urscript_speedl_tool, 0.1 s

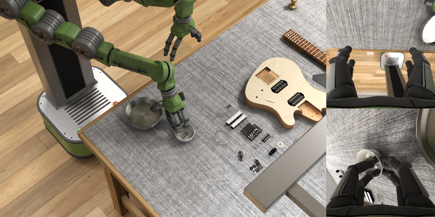R 35 1497 921, 26 87 -42, -45 50 74, 0, tips 18 -9 146, 18 6 146, -18 6 146, -18 -9 145. L 50 1330 1197, 0 100 0, -75 0 -66, 126, tips 18 74 147, 18 -74 147, -18 -74 147, -18 74 147. Camera 1523, -2 83 56, 100 2 0

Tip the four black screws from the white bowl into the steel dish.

speedl(in_tool([0.018, -0.041, -0.089, -0.01, 0.14, -0.28]), a=5) # right
rq_move(255) # right
set_thumb([0.000, 0.000, 0.000]) # right
set_index([0.000, 0.000, 0.000]) # right
set_middle([0.000, 0.000, 0.000]) # right
set_ring([0.000, 0.000, 0.000]) # right
speedl(in_tool([0.000, 0.000, 0.000, 0.00, 0.00, 0.00]), a=5) # left
rq_move(0) # left
set_thumb([0.000, 0.000, 0.000]) # left
set_index([0.000, 0.000, 0.000]) # left
set_middle([0.000, 0.000, 0.000]) # left
set_ring([0.000, 0.000, 0.000]) # left
